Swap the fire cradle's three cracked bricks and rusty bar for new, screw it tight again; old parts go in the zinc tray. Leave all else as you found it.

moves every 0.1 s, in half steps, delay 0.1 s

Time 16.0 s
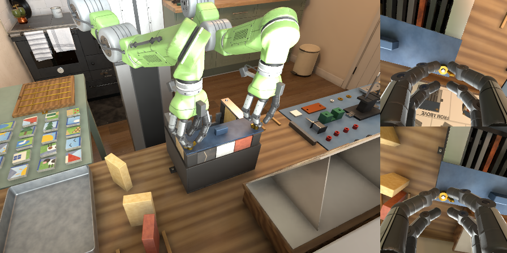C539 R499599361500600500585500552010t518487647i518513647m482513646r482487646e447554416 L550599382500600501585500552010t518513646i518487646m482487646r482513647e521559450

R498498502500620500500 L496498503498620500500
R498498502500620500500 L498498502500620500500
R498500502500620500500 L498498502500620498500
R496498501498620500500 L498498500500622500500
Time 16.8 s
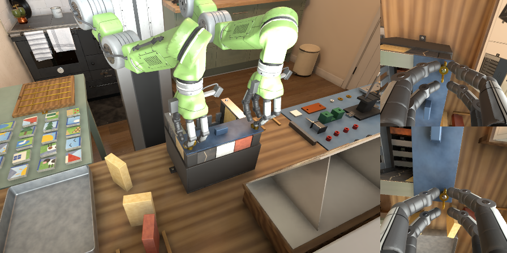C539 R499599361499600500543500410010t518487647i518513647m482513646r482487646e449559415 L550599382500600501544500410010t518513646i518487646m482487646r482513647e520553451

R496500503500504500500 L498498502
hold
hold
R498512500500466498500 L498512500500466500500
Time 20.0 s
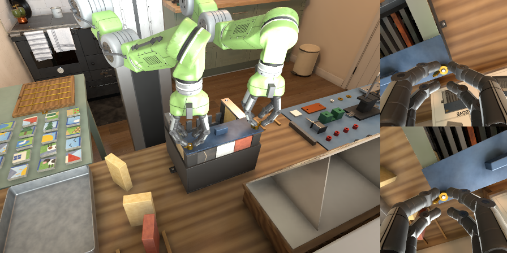C539 R499599361500600500600500491010t518487647i518513647m482513646r482488646e448558416 L550599382500600500600500490010t518513646i518487646m482487647r482513647e520553451

R498498502500622500500 L498498502500620500500
R496498503500622500500 L498496502500620498500
R498498502500612500500 L496498503500614500500
R498498500498572500500 L496498503500574500500
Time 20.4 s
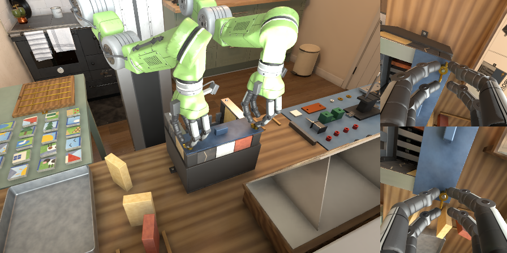C539 R499599361500600500558501419010t518487647i518513647m482513646r482488646e449559415 L550599382500600500558500419010t518513646i518487646m482487647r482513647e520550452

R496498503498530500500
R496498503
L498498502500500500500
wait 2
R498512502500466500500 L498514500500466500500
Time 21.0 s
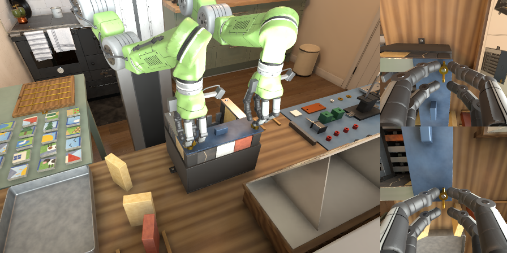C539 R499599361499600500538500408010t518487647i518513647m482513646r482488646e449560415 L550599382500600500539500408010t518513646i518487646m482487647r482513647e520548452

R498524502500432500500 L498526500500432500500
R496522503502402500500 L498520502500402498500
R498508502502384500500 L498506502500384498500
R498500502500376500500 L498500502500374500500
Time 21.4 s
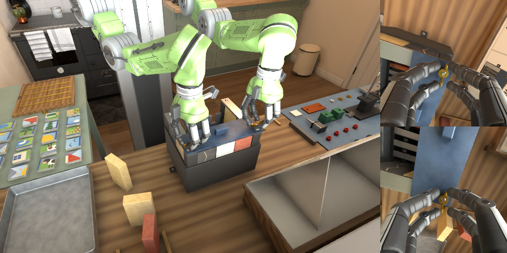C539 R499603361500600500572500431010t518487647i518513647m482513646r482487646e448560416 L550603382500600501572500431010t518513646i518487646m482486647r482513647e520552452

R498498502500374498500 L498498502500374500500t500499500m500502499
R498498502500374500500i500499499r500501500 L498498502500374500500
R498498502500372500500 L498500502500374500500m500503499
R498498502500372500500r500502500 L498498502500372500500t500498500
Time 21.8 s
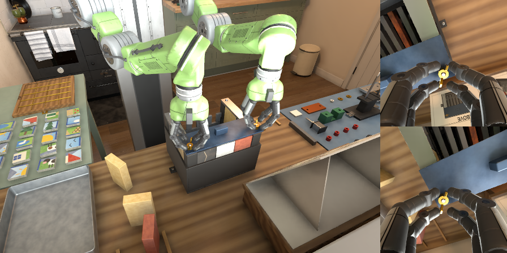C539 R499603361500600500599500512011t518487647i518514647m482513646r482486647e448559416 L550603382500600500599500512011t518514647i518487646m482486647r482513647e520556451

R498498500500374500500 L498498502500374500500
R498498500500374500500 L498498500500374500500m500503499
R498498502500374500500 L498498500500374500500
R498496502500374500500i500498499r500503499 L498498502500374500500t500498499
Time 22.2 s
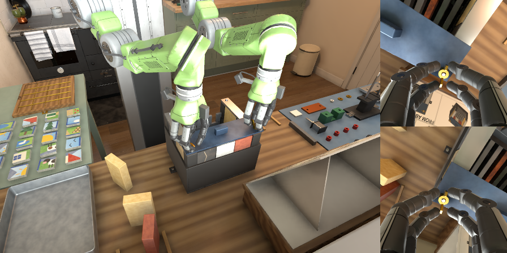C539 R499603361500600500552500585011t518487647i518514647m482513646r482486647e448557416 L550603382500600500552500585010t518513647i518487646m482486647r482513647e520559451

R498498502500372500500 L498498502500374500500
R498498502500374500500 L498498502500374500500
R498496502500390500500i500497499r500503499 L498496502500388500500
R496484503500470500500 L498482502500470500500
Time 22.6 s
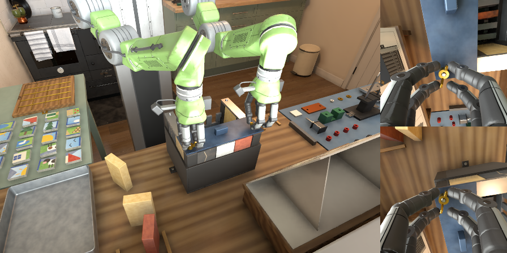C539 R499603361500600500466500594011t518487647i518514646m482513646r482486647e447555417 L550603382499600500466500594010t518513647i518487646m482487646r482513647e521562450

R498472502500560498500 L498472502500560500500
R498476500500610498500r500503499 L498476502500610500500m500501500
R496488501500620500500i500501501r500499500 L496490503500620498500t500501500m500499500
R496498503500620502500 L496498503500622500500
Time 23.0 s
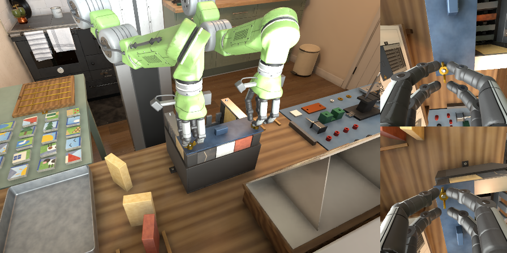C539 R499599361501600500484500599009t518487647i518512646m482513646r482489646e447555416 L550599382499600500484500599008t518512646i518487646m482489646r482513647e521559450

R498500502500622500500 L498498500500622500500
R500498502500622500500 L500498500500622500500
R498498502500622500500 L498498502500620500500
R498498502500620500500 L496498503500620500500
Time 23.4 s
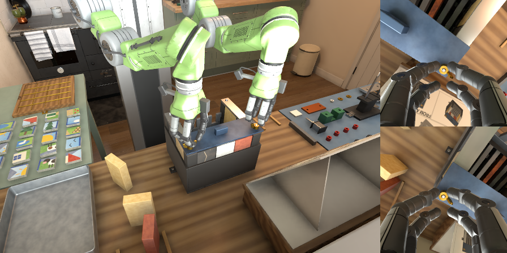C539 R499599361500600500565500576010t518487647i518513647m482513646r482487646e448557416 L550599382500600500564500576010t518513646i518487646m482488646r482513647e520557450

R496498503500620500500 L498498502500622500500
R496498503500620500500 L498498502500622500500
R496498501500622500500 L498498502500620500500
R498498500500622500500 L498498502498620500500
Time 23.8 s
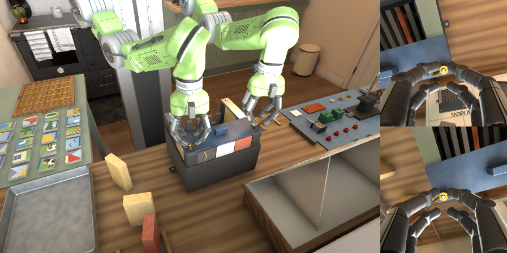C539 R499599361500600500600500501010t518487647i518513647m482513646r482487646e448558415 L550599382500600501600500501010t518513646i518487646m482487646r482513647e520554451

R498498502500620500500 L498498502498620500500
R498498502500620500500 L498500502500622500500
R498498502500614500500 L498498502500614498500
R498498502498574500500e501502496 L496498503500572500500e498468502
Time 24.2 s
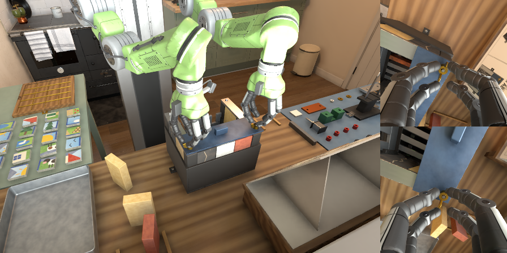C539 R499599361500600500566501425010t518487647i518513647m482513646r482487646e449559415 L550599382500600500566500425010t518513646i518487646m482487646r482513647e520550452

R496498503 L496498503500528500500
R496498503500504498500
hold
hold
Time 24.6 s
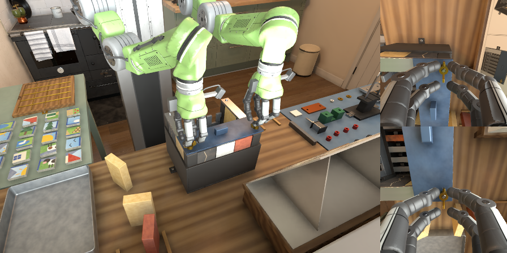C539 R499599361500600500538500408010t518487647i518513647m482513646r482487646e449560415 L550599382500600500539500408010t518513646i518487646m482487646r482513647e519546452

R498512502500466500500 L498512500500468500500
R498524502500430500500 L498524500500432500500
R498522502500400500500 L498522502500400500500
R496508501500384500500 L500508502500384498500
